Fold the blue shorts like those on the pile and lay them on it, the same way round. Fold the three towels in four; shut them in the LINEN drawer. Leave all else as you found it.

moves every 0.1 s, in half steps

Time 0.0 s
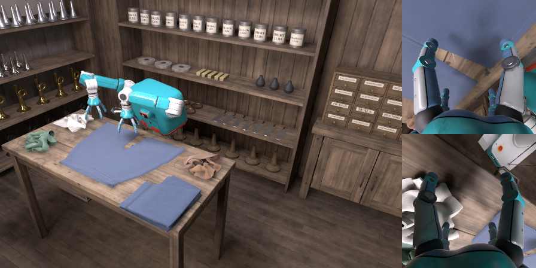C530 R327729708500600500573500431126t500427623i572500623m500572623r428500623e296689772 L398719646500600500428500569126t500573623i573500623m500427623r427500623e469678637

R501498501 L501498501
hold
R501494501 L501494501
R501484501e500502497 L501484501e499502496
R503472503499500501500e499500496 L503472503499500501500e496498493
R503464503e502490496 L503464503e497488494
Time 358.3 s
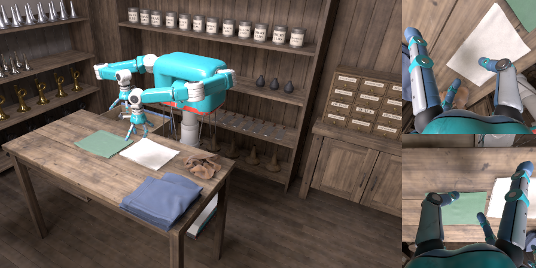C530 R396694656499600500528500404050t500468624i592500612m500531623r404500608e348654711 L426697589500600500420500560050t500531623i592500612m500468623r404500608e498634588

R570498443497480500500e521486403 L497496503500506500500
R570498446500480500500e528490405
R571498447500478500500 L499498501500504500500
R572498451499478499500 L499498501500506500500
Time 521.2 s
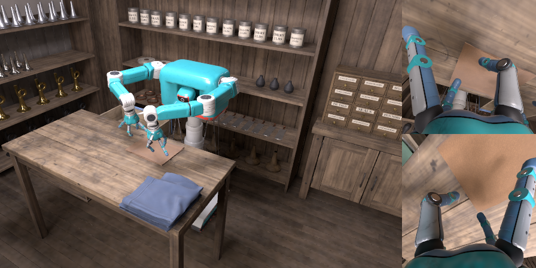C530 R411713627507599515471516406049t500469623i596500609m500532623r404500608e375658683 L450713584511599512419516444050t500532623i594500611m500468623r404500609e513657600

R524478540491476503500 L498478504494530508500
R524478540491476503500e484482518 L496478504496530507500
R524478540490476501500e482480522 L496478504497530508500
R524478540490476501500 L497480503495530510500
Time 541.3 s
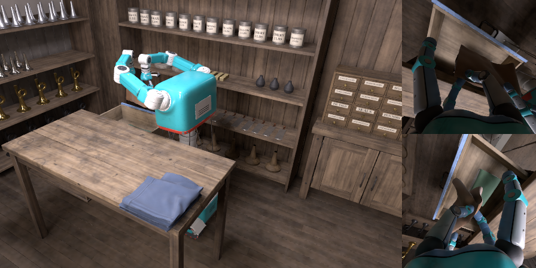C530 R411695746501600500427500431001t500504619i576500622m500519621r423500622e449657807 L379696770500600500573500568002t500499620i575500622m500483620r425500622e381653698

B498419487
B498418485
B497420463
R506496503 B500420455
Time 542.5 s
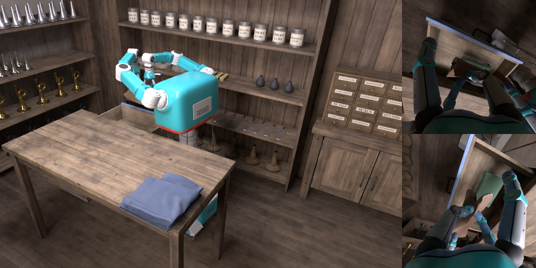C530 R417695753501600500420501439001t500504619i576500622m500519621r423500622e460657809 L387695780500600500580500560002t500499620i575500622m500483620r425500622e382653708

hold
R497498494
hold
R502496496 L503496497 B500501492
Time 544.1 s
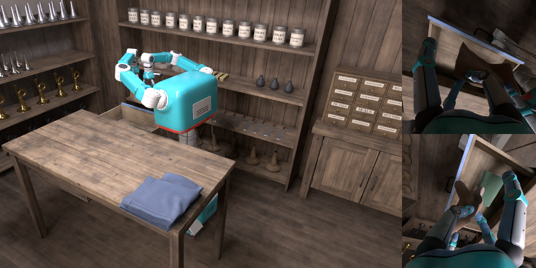C530 R414695752501600500423501437001t500504619i576500622m500519621r423500622e456657809 L383696777500600500577500563002t500499620i575500622m500483620r425500622e381653706

hold
hold
L501496499
hold
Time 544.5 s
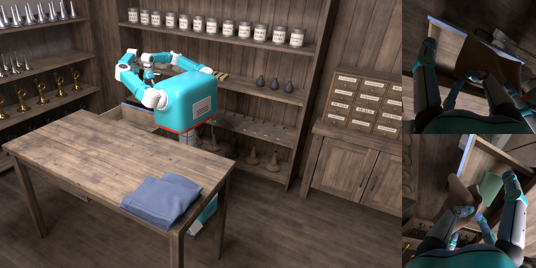C530 R414695752501600500423501437001t500504619i576500622m500519621r423500622e456657809 L383696777499600500577501563002t500499620i575500622m500483620r425500622e381653706

hold
hold
hold
hold
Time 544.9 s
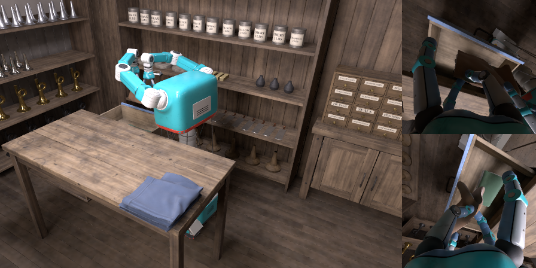C530 R414695752501600500423501437001t500504619i576500622m500519621r423500622e456657809 L383696777499600500577500563002t500499620i575500622m500483620r425500622e381653706

hold
hold
hold
hold
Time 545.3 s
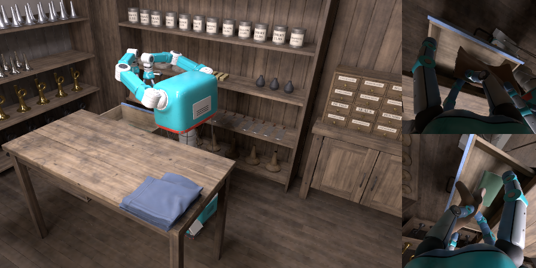C530 R414695752501600500423501437001t500504619i576500622m500519621r423500622e456657809 L383696777499600500577500563002t500499620i575500622m500483620r425500622e381653706

hold
hold
hold
hold
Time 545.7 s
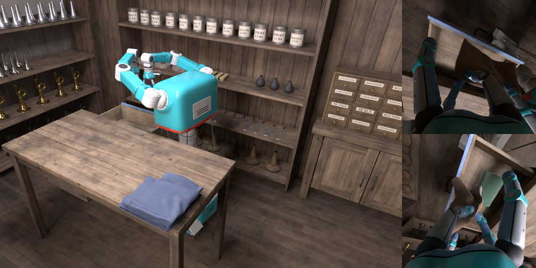C530 R414695752501600500423501437001t500504619i576500622m500519621r423500622e456657809 L383696777499600500577500563002t500499620i575500622m500483620r425500622e381653706

hold
hold
hold
hold
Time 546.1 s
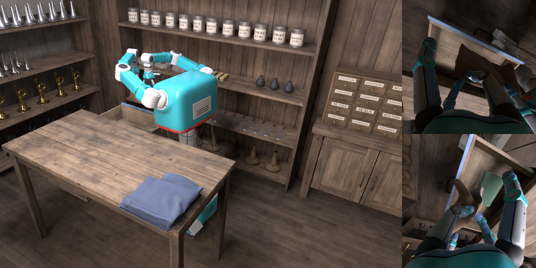C530 R414695752501600500423501437001t500504619i576500622m500519621r423500622e456657809 L383696777499600500577500563002t500499620i575500622m500483620r425500622e381653706

hold
hold
hold
hold
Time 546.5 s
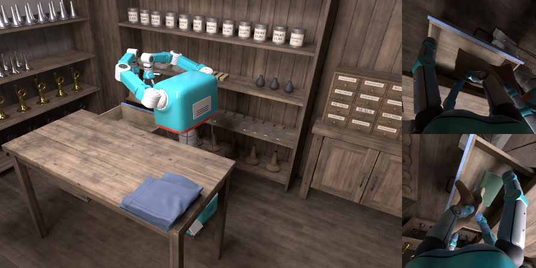C530 R414695752501600500423501437001t500504619i576500622m500519621r423500622e456657809 L383696777499600500577500563002t500499620i575500622m500483620r425500622e381653706

hold
hold
hold
hold
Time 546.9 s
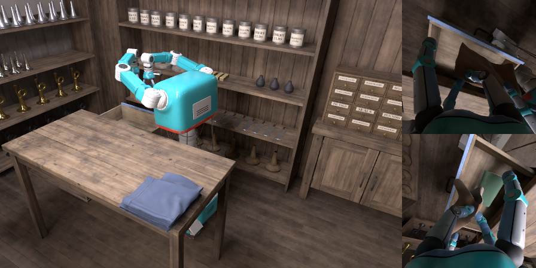C530 R414695752501600500423501437001t500504619i576500622m500519621r423500622e456657809 L383696777499600500577500563002t500499620i575500622m500483620r425500622e381653706

hold
hold
hold
hold
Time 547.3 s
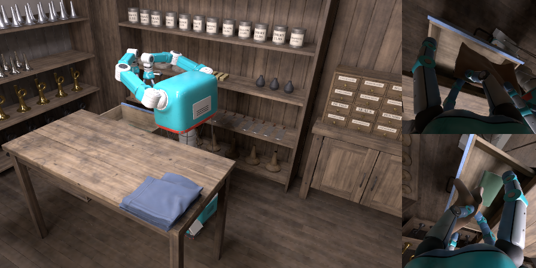C530 R414695752501600500423501437001t500504619i576500622m500519621r423500622e456657809 L383696777499600500577500563002t500499620i575500622m500483620r425500622e381653706

hold
hold
hold
hold
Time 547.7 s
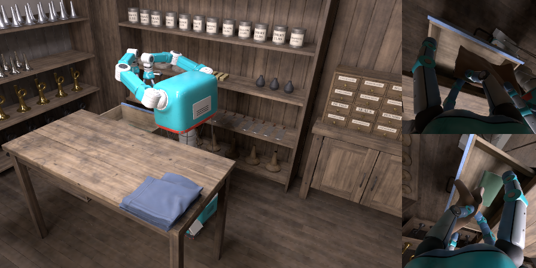C530 R414695752501600500423501437001t500504619i576500622m500519621r423500622e456657809 L383696777499600500577500563002t500499620i575500622m500483620r425500622e381653706

hold
hold
R503500492499498501500 L500498492
R503502486497496503500 L499502484499498501500
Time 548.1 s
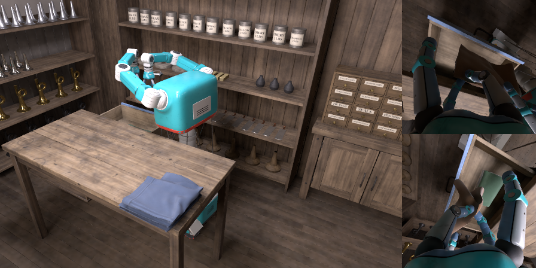C530 R415696751501600499423500436001t500504619i576500622m500519621r423500622e456657809 L383696777499600500577501563002t500499620i575500622m500483620r425500622e381653705

R504506477494494505500 L498504474494494503500
R504508472493492507500 L497506467493492504500
R504512463491492508500 L497508462491492505500
R503514459490490507500 L494510456491492505500
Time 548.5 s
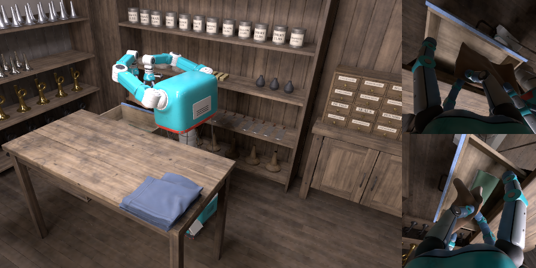C530 R415698745496600494427493432001t500504619i576500622m500519621r423500622e455659809 L382698770497600495574506567002t500499620i575500622m500483620r425500622e377653701

R503516459488490508500 L494510453491492505500
R503518462487490509500 L494512453490490507500
R500522465487492509500 L493516457490492507500
R497526467487492509500m500469479 L491518459488492508500
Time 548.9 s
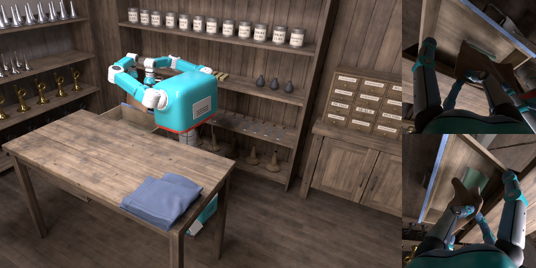C530 R415703737491598485432483428001t500504619i576500622m500519621r423500622e453665808 L381701761493599488569514571002t500499620i575500622m500483620r425500622e372654696

R495530472486494511500 L490524463486494508500e493496487
R494534476486496511500 L491528467486494508500m500529480e497492491
R492536480484498509500 L491532473486496511500e501498501
R492536480484498509500 L489536474486498511500e500508503
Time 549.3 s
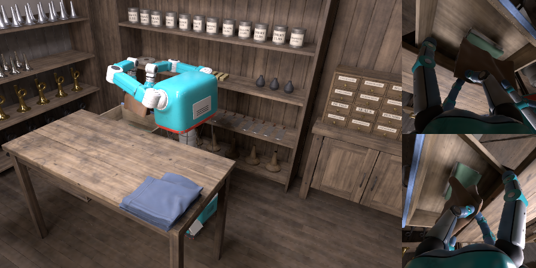C530 R413710732485595474436470429001t500505619i576500622m500519621r423500622e453673809 L378708753487596477565526572002t500498620i575500622m500483621r425500622e371653694

R491536481486498511500 L489538477484498509500e503512509
R491534481486498511500 L489538477484498509500e505508511
R491534478486498508500 L489536477484498509500e507504510
R489534477486498508500 L488536476486498511500e507502510
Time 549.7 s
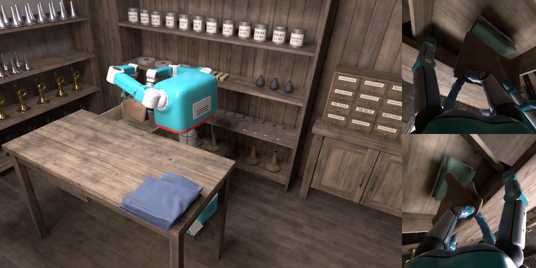C530 R410718727479591463440458432001t500505619i576500622m500519622r423500622e455682810 L375717748481592466562538569002t500498620i575500622m500483621r425500622e372655696

R488532476486498511500 L487534474486498511500e505508511
R488530476486498511500 L485534473484498509500e500520506
R488530473487498509500 L484532471484500509500e500518506
R487530471486500508500 L485530470486500511500e503508506
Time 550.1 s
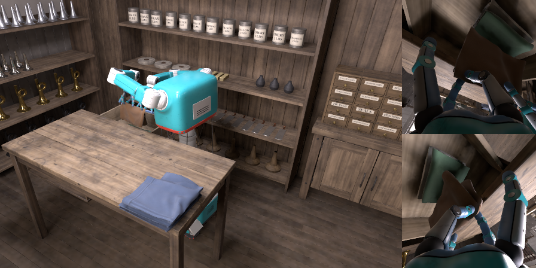C530 R407726722473585454444447436001t500505619i576500622m500520622r423500622e456691809 L371725742474586455558551564002t500498620i575500622m500482621r425500622e372658697

R485526470486500508500m500468478 L485528470486498511500m500530479e507500507
R485526470487498509500 L484528468484498509500e505506509
R483522470487498509500 L481526465484500509500
R484520468487500509500 L481524463487500509500
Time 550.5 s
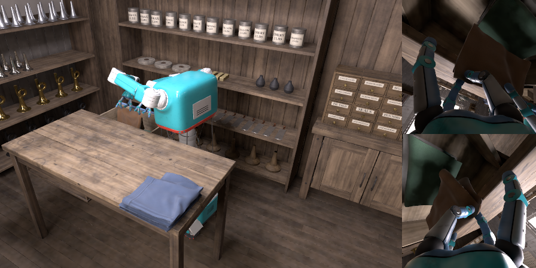C530 R403731715468578445448438442001t500505619i576500622m500520622r423500622e457699806 L367731735469578446553561558002t500498620i575500622m500482621r425500622e373659699

R484520466487500509500 L481522463487500509500
R483516464488500508500 L480516464488500508500e500500500
R483510467490500507500 L481512465490500507500e504488502
R485504473491500505500 L484504468491500505500
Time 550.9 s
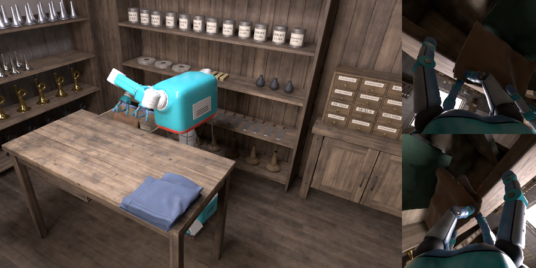C530 R399736708464571439452430447001t500506619i576500622m500520622r423500622e456706802 L363736727464571439549569553002t500497620i575500622m500482621r425500622e373659698

R489500477 L488500476493500504500
R493500484497500503500 L492502483
R497498491 L496500490499500501500
hold
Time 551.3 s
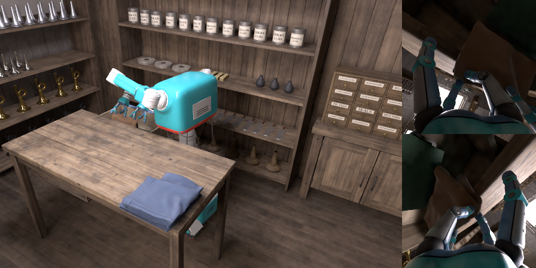C530 R397736704463568437453428449001t500506619i576500622m500520622r423500622e455708799 L361736723463569437548572550002t500497620i575500622m500482621r425500622e372659697

hold
hold
hold
hold
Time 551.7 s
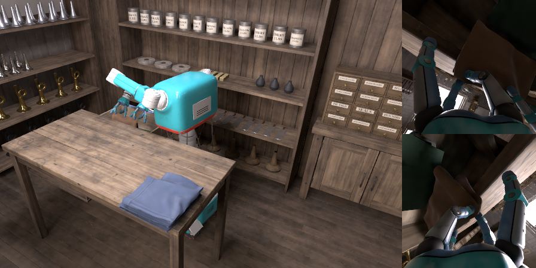C530 R397736704463568437453428449001t500506619i576500622m500520622r423500622e455708799 L361736723463569437548572550002t500497620i575500622m500482621r425500622e372659697

L499496501
hold
hold
hold
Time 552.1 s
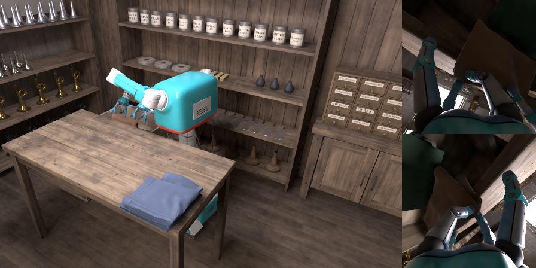C530 R397736705463568437453428449001t500506619i576500622m500520622r423500622e455708799 L360736723463569437548572550002t500497620i575500622m500482621r425500622e372659697

hold
hold
hold
R502500496 L503500497499500501500
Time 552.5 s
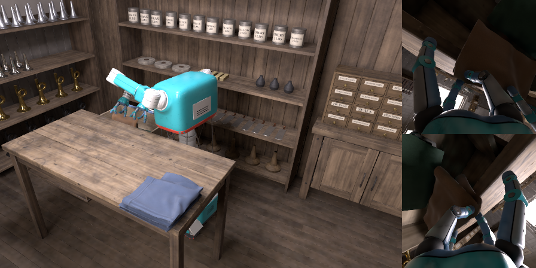C530 R397736705463568437453428449001t500506619i576500622m500520622r423500622e455708799 L360736723463569437548572550002t500497620i575500622m500482621r425500622e372659697

R500504492497500500500 L503504494
R502508487 L505508490497502500500
R502512487499502499500 L505512487
R502516484497502497500 L505516487497502500500
